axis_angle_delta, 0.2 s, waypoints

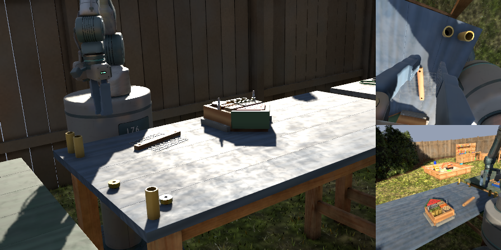R 286 -223 895, 0 1 -100, -98 21 0, 40. Base. Camera 1367 -916 1191, -68 68 -28, 71 70 -5

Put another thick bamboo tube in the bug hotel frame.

position: -2.4 -5.2 -0.5; rotation: -0.88 0.48 0.00 1.0
base: 0.0 0.0 0.0
